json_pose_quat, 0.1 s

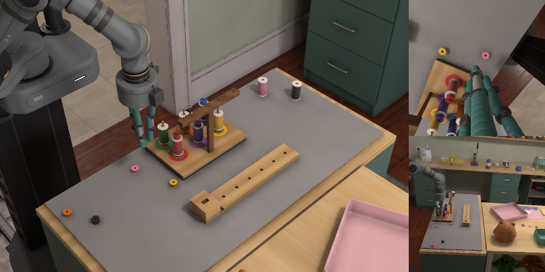R 434 116 133, 0 0 -100, -33 -94 0, 19. Camera 1376 -485 1136, -56 48 -67, 66 75 -2
{"arm": {"position": [0.434, 0.116, 0.133], "rotation": [0.002, 0.986, -0.168, 0.001], "gripper": 0.019}}

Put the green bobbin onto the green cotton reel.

{"arm": {"position": [0.415, 0.162, 0.150], "rotation": [0.002, 0.986, -0.168, -0.001], "gripper": 0.015}}
